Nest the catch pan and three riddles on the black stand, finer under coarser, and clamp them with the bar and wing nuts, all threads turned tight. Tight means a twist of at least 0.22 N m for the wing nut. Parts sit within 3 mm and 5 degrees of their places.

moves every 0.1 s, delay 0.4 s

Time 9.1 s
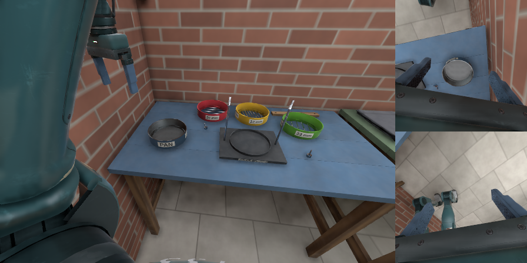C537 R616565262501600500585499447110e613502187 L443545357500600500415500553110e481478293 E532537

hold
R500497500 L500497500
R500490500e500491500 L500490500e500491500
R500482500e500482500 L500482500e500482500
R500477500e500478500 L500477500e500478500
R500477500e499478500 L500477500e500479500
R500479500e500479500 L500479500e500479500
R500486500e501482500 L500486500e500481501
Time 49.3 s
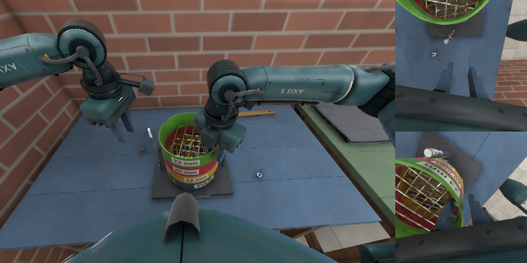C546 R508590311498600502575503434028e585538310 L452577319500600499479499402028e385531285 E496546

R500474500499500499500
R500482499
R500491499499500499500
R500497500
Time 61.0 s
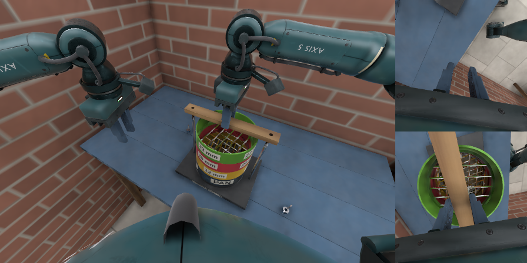C546 R518576329500600501451501413031e590529307 L452577319500600499479499402028e385531285 E496546

R500505500
R500505500
R500505500
R500505500
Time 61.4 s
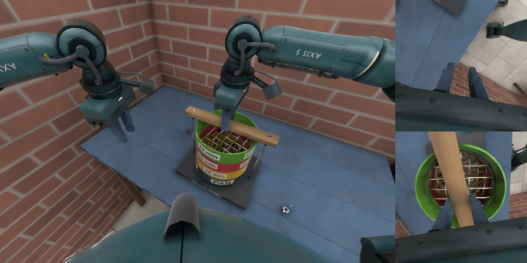C546 R518578329500600501451501413031e590530307 L452577319500600499479499402028e385531285 E496546

R500504500
hold
R500500500
hold
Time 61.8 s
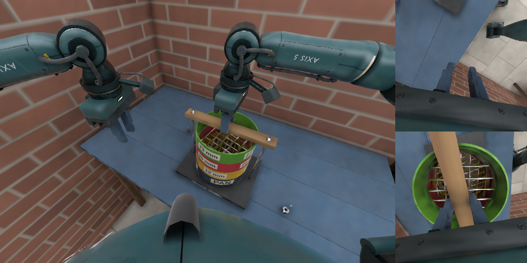C546 R518581329500600501451501413031e590531307 L452577319500600499479499402028e385531285 E496546

hold
hold
hold
hold
R500500500499500500521
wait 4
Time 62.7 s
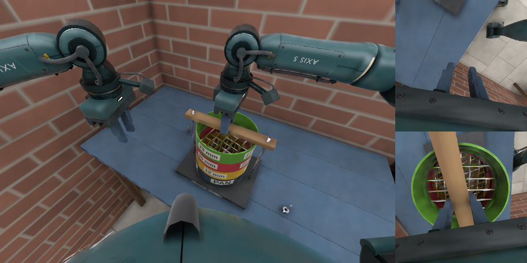C546 R518581329500600501451501413031e590532307 L452577319500600499479499402028e385531285 E496546

hold
R500496500
R501487500501500499500
R501478500
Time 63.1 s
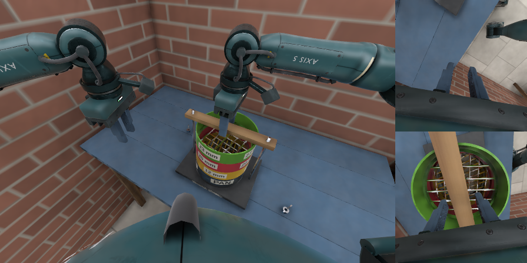C546 R518581329500600500451500413052e590532307 L452577319500600499479499402028e385531285 E496546

R500472500
R499472500
R499478500
R500487500
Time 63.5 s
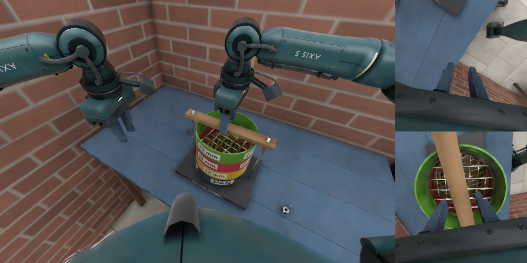C546 R518577329501600501451501413052e590530307 L452577319500600499479499402028e385531285 E496546

R500494500
hold
hold
hold
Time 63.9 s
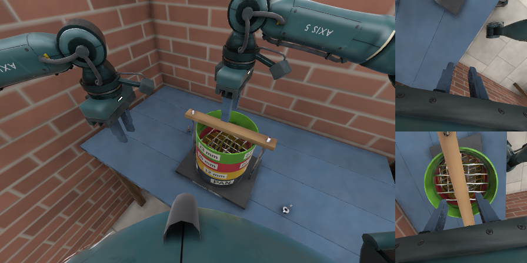C546 R518567329501600501451501413052e589525307 L452577319500600499479499402028e385531285 E496546

B500501497
B501505486
B502510470
B502515455
B503518443
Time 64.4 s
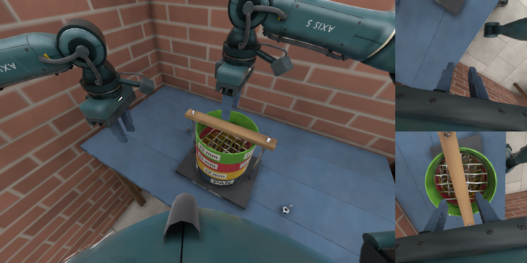C546 R518566329501600501451501413052e588525307 L452577319500600499479499402028e385531285 E496546

B504521436
B504522433
B504522433
B504520440
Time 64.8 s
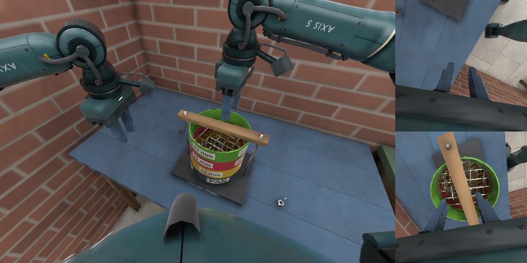C546 R518566329501600501451501413052e588525308 L452577319500600499479499402028e385531283 E496546

B503516450
B502512463
B501507479
hold
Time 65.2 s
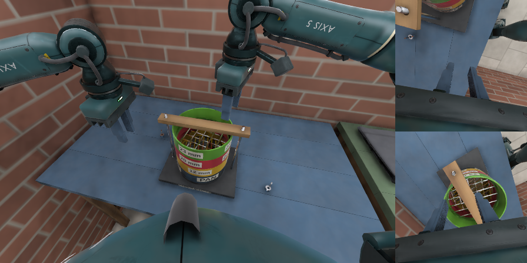C546 R518566329501600501451501413052e588525309 L452577319500600499479499402028e385531283 E496546

hold
hold
hold
hold
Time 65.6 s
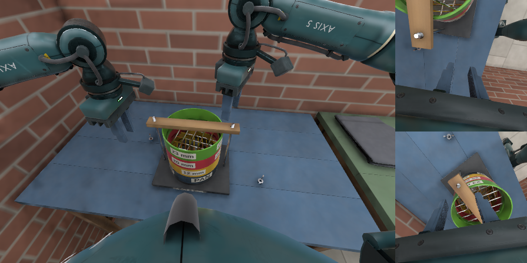C546 R518566329501600501451501413052e588525307 L452577319500600499479499402028e385531285 E496546

R511501495500495500488 L494508509500492500512
R523503490500489500500 L488516519500483500500
R533509486500483500500 L484522525500474500500
R537516483500477500500 L483524527500468500500
R537525483499471500500 L482525528500464500500
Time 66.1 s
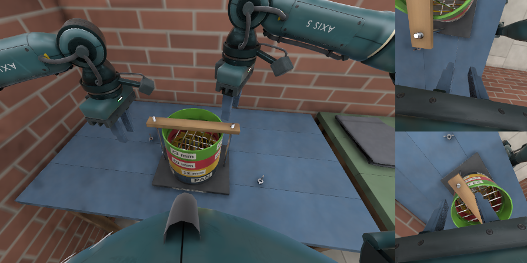C546 R518566329501600501451501413052e588525306 L452577319500600499479499402028e385531285 E496546

R532533486499468500500 L483523527501464500500
R525539490499468500500 L486522525501465501500
R520541492500468500500 L488521524500465501500
R518544493500467500500e517514482 L491521526500464500500
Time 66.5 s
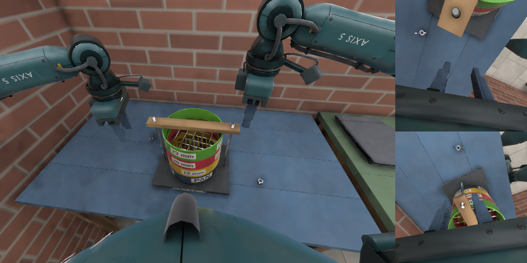C546 R531570324501600502474502404040e601529299 L446585329501600499516499401040e385535285 E496546

R516544493500468500500e513513483 L494521526501465500500
R516545493499469500500 L498521527501465500500e515505513
R517545493499470499500 L502522527501465500500
R516545494500473500500 L508521529501464501500
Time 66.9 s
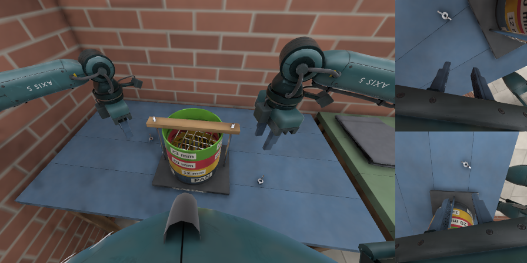C546 R543586319500600501522501403040e612538290 L439595340500600499565499424040e386540287 E496546

R512543495500478500500 L512523528500465501500
R507534498500486500500 L516526528500465500500
R502522500500494500500 L517528525501468500500
R500511500 L512526515501478500500
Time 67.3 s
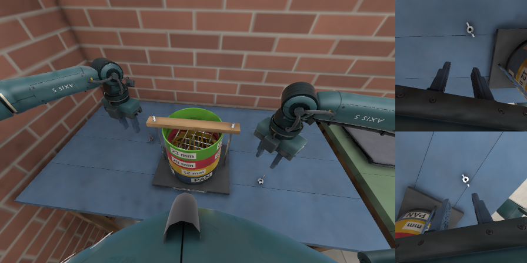C546 R550606316501600501565500424040e618544283 L438605352501600499595499469040e393542292 E496546

L505522505501489500500
R500499500501500500500 L500513501
L500505500
R500500500
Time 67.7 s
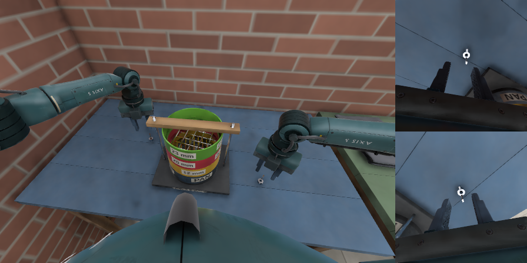C546 R553620314501600500580500440040e619549280 L444616364501600499598499520040e407549300 E496546

L500499500500500500500
R500502500 L500501500500499500500
R499513499499501501500 L502511498500497501500
R499524499 L503523496500495501500
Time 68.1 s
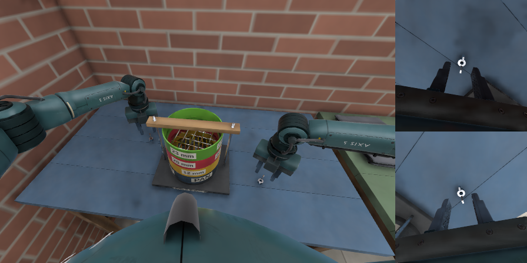C546 R553621314501600501581500441040e619549280 L446622365501600499595499530040e409552301 E496546

R499527499 L503526498500496500500
R500523499 L501522499
R500513500 L500512500
R500505500 L500504500
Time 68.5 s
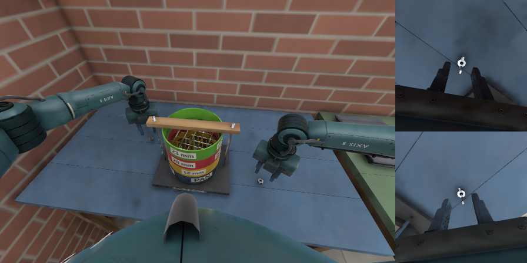C546 R553623314500600501580500440040e619550281 L446624365500600499595500532040e410553301 E496546

hold
hold
R500499500500501500460 L500500500500500500460
hold
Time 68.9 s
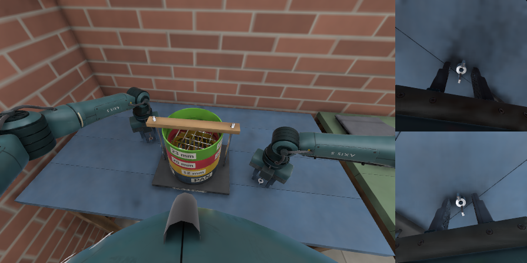C546 R553633314500600500580500440040e617554281 L446633364500600499594500535040e412557301 E496546

hold
hold
hold
hold
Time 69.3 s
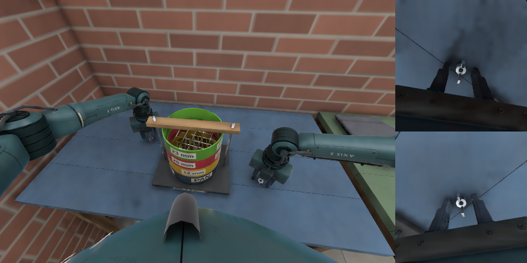C546 R553633314500600500580501440040e617554282 L447633364500600499594500535040e412557301 E496546

R500498500 L500498500
R500488500 L500487500
R499475501500499500500 L500473499
R495462503500495500500 L503461495500501500500
